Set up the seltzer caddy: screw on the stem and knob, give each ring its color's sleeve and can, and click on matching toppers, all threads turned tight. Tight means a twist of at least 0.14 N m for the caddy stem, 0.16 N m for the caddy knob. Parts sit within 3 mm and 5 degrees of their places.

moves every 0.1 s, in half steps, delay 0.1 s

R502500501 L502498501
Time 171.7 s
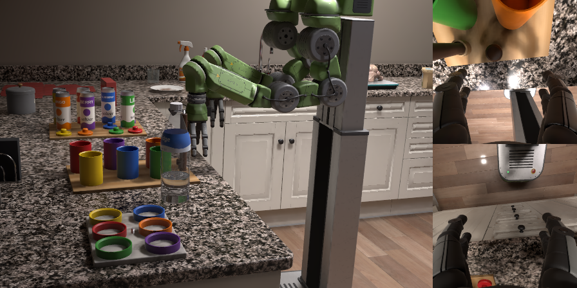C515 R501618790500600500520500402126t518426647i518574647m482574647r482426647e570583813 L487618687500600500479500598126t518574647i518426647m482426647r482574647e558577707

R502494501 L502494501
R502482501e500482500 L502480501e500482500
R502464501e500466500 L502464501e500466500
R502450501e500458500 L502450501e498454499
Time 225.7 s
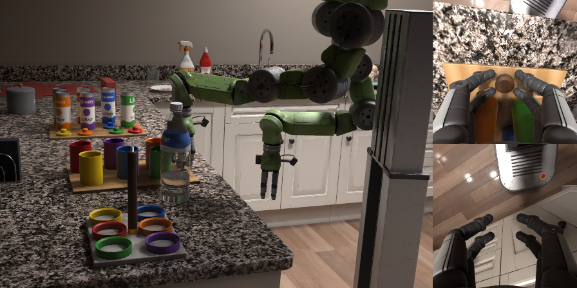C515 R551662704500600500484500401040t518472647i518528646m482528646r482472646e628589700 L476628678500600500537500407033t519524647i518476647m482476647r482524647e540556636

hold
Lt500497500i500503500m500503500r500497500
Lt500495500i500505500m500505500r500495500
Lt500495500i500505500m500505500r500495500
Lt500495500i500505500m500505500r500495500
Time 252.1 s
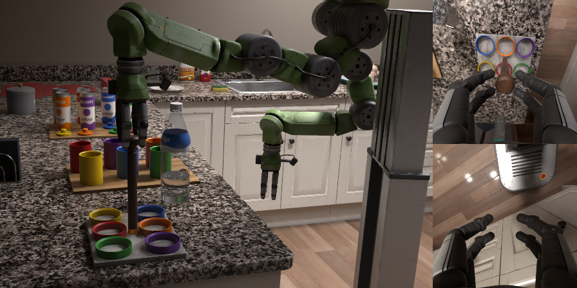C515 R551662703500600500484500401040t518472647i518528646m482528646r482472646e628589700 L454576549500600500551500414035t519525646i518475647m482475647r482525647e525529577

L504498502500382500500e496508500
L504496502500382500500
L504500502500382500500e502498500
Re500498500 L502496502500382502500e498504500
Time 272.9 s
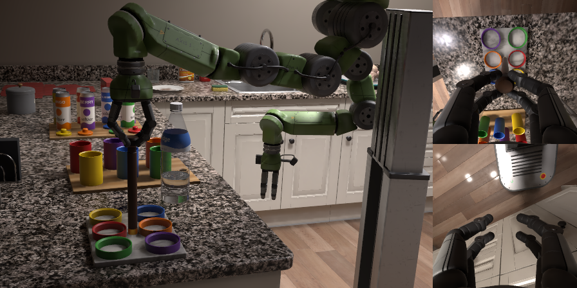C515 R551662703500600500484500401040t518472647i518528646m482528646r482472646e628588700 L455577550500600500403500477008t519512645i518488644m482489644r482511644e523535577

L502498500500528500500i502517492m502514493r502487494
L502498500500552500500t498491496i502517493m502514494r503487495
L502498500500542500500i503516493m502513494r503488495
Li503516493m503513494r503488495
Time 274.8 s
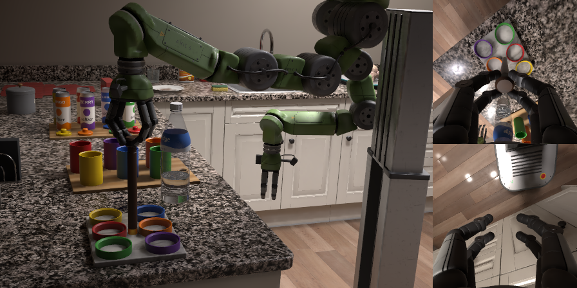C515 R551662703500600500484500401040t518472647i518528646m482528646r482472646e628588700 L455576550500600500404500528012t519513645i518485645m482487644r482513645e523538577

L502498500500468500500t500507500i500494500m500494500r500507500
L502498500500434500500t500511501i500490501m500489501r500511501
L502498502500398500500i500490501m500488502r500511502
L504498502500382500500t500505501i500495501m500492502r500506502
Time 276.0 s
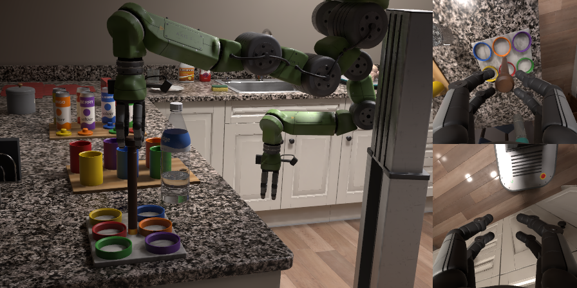C515 R551662703500600500484500401040t518472647i518528646m482528646r482472646e628589700 L454577549500600500525500403035t519525646i518475646m482475646r482525647e525530577

L502496500500416500500e500500498
Re500500500 L502498502500450500500
hold
hold
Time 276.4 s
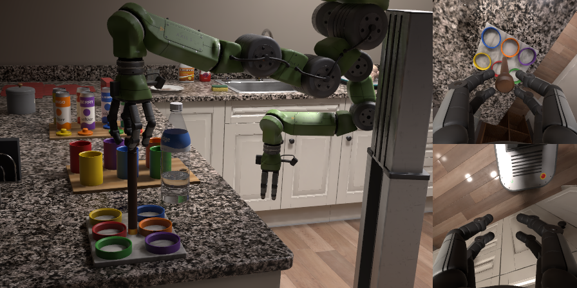C515 R552662703500600500484500401040t518472647i518528646m482528646r482472646e628589700 L454577549501600500568500426035t519525646i518475646m482475646r482525647e524530577

L504502502
hold
hold
L504498502500502500500t500495500i500505500m500505500r500494500
L504498502500504500500t500490500i500511500m500510500r500489500
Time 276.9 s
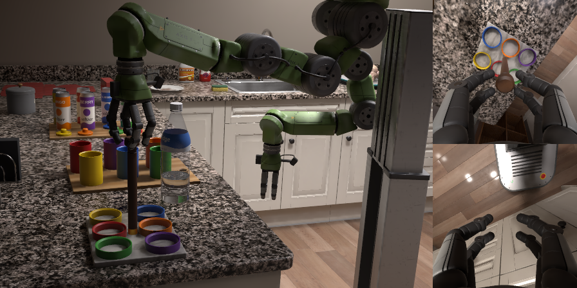C515 R551662703500600500484500401040t518472647i518528646m482528646r482472646e628588700 L454576549501600500569500427035t519525646i518475646m482475646r482525647e524529577

L502498502500506500500t500497499i500505499m500505499r500494498
L502498502500510502500t500488495i500519493m500519493r500481492
L502498502500528502500t500497500i500503500m500503500r500497500
L504498502500546500500t500502502i500496502m500500502r500505502e498514498
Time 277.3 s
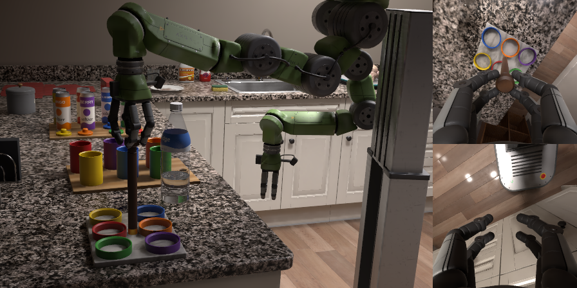C515 R551662703500600500484500401040t518472647i518528646m482528646r482472646e628588700 L454577549500600500563500423013t519515644i518486644m482488643r482513644e525530577

Re500500500 L504496500500556500500t500495499i500512496m500507498r500491497
L502498500500558500500t500483491i500529484m500525486r500472485
L502498500500544500500t500476486i500536478m500534478r500465478
L504498502500528500500t499483491i500528484m500523487r500476487
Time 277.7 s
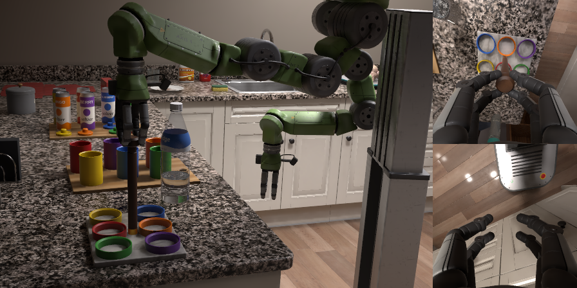C515 R551662703500600500484500401040t518472647i518528646m482528646r482472646e628588700 L454577549500600500533500406011t519514645i518487645m482491644r482510644e524532577

L504496500498514500500i500530483r500476486
Li500529484m500519489r500477487
Lm500518490
hold
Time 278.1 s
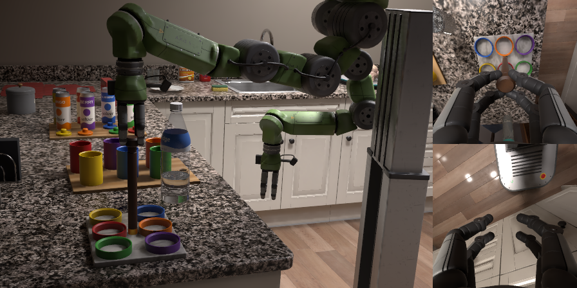C515 R551662703500600500484500401040t518472647i518528646m482528646r482472646e628588700 L454577550500600500520500402009t521513644i518487644m482494642r482509643e524533577

L504496500500504500500t497485493i500528485m500517491r500478488
L506496501500530500500
L506496501500554500500
L504496498500542500500i501528485m501516491r501479489
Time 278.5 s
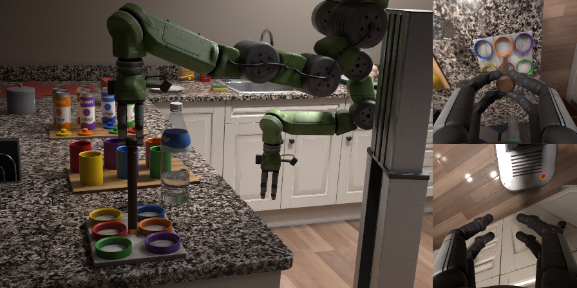C515 R551662703500600500484500401040t518472647i518528646m482528646r482472646e628588700 L454577550500600500507500400010t520513644i518487644m482494642r482509643e524533577

Lt498485493i501527486m501516492r501479489
L504496498500504502500t498486493i501526486m501515492r501480489
hold
Lt497487494i501525487m501514493r501481490
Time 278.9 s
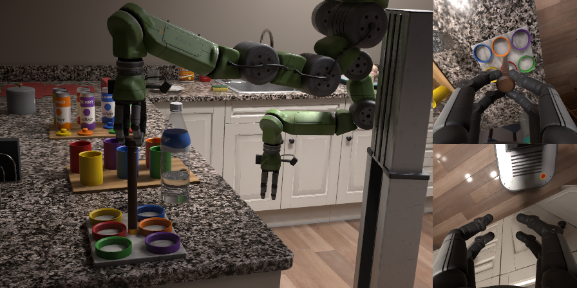C515 R551662703500600500484500401040t518472647i518528646m482528646r482472646e628588700 L454577550500600500494500400010t520513644i518487644m482494643r482509643e524534577

L504496498498506500500i501525487m501513493r501481490
L504496498498532500500i501526487m501513493r501482490
Re498502500 L504496498500554500500i501526487m501513494r501482491e500496500
L504496498500542500500i501525487m501512494r501482491
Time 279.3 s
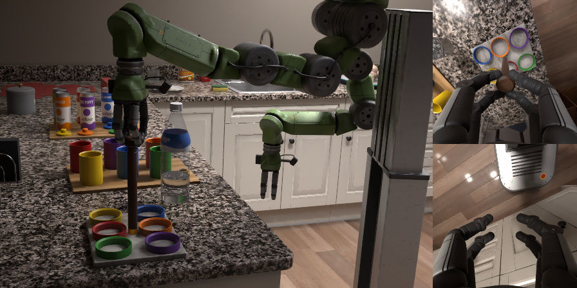C515 R551662703500600500484500401040t518472647i518528646m482528646r482472646e628588700 L454577550500600500480500402010t520513644i518487645m482494643r482509643e524535577

Lt497488494i501524487m501510494r501482490
Lt497490495i501523488m502508496r502485492
Lt496492496i502522489m502506497r502487493
Lt498494497i501516493m501504498r501490496
Lt499498499i500506498m500501499r500497499
Lt500501500i500501500m500499500r500501500
Li500499500m500499500
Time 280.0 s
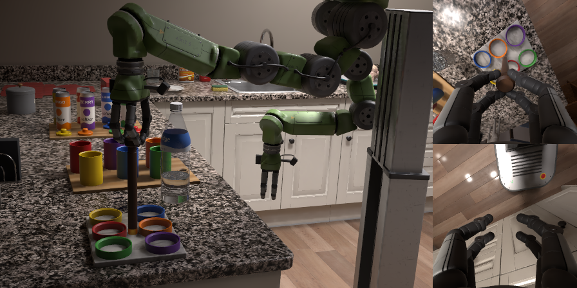C515 R551662703500600500484500401040t518472647i518528646m482528646r482472646e628588700 L454577550500600500468500405011t522512644i518485645m482495643r482508644e524534577

L504498498500502500500t499502500m500498500r500502500
Lt499502500i500499500m500498500r500503500
Lt499507501i500496500m500491501r500509501
Lt499512502i500492500m500482503r500515502
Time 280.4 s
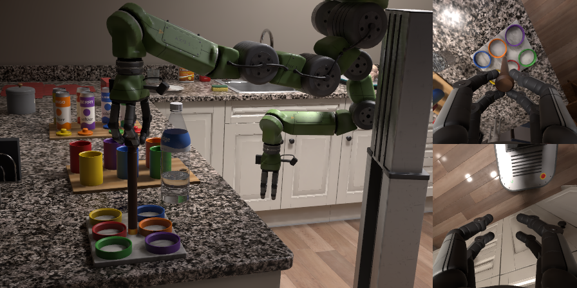C515 R551662703500600500484500401040t518472647i518528646m482528646r482472646e628588700 L454577550500600500467500406017t521515644i518481646m482493643r482511644e524534577

Lt498512502i500491500m500478503r500513502
L506498503t498505502i500495501m500482503r500508502
Li500499500m500494501
Lt499499500i500501501m500501501
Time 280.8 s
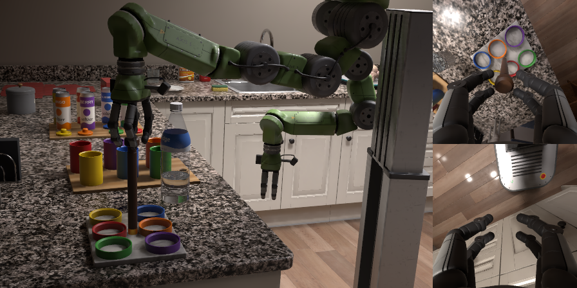C515 R552662703500600500484500401040t518472647i518528646m482528646r482472646e628588700 L455577549500600500467500406037t519526647i518473646m482471646r482525646e524534577

Lm500504500
hold
hold
L504468502t500503500i500497500m500497500r500503500
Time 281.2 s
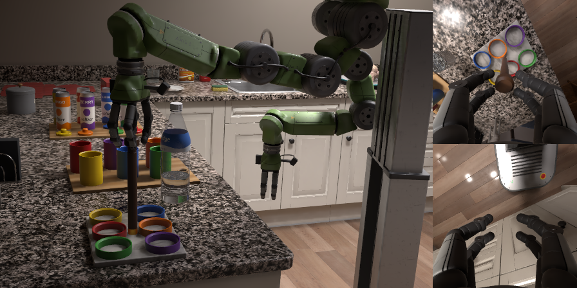C515 R551662703500600500484500401040t518472647i518528646m482528646r482472646e628588700 L454577549500600500467500406035t518525646i518474647m482474647r482525646e524534577

L501438506t500509500i500491500m500492500r500509500
L490416519498504500500t500514500i500486500m500486500r500514500
L480416540500508498500t500514500i500486500m500486500r500515500
L465432569500508500500r500510500
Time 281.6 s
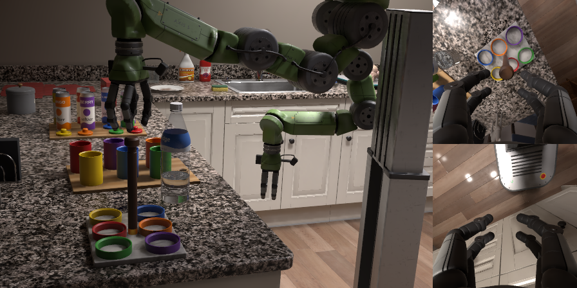C515 R552662703500600500484500401040t518472647i518528646m482528646r482472646e628588700 L453564552500600500465500406057t518537647i518464647m482464647r482535647e522526577

L453456594500506502500
L450482610500506500500
L451496620500506500500
L458510623500506502500
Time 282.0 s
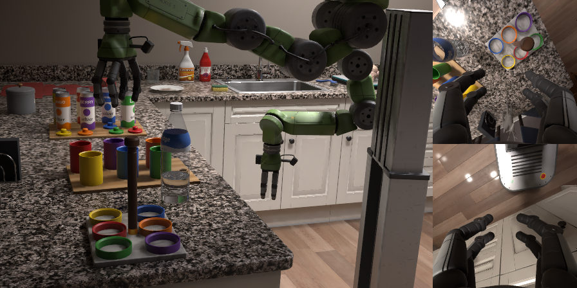C515 R551662703500600500484500401040t518472647i518528646m482528646r482472646e628588700 L442557575501600500460500408069t518543646i518458647m482458647r482543646e514514589

L464514623500504502500
L472518624502504502500
L478520625502506502500e482512563
L486524625502506504500
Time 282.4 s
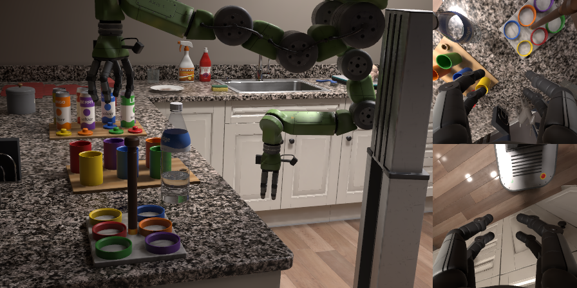C515 R551662703500600500484500401040t518472647i518528646m482528646r482472646e628588700 L435560598500600500458500409069t518543646i518458647m482458647r482543646e511514599

L490524628501504506500
L498524628503504506500
L504524627503504506500
L513528624505504509500
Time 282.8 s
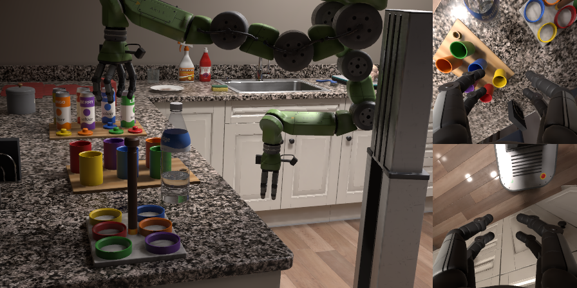C515 R551662704500600500484500401040t518472647i518528646m482528646r482472646e628589700 L433566628496600501454499411069t518543646i518458647m482458647r482543646e510519615

L521530622507504511500
L529534619507504511500
Re498500500 L535536616507504511500e529556551
L542544612507504511500e536562548
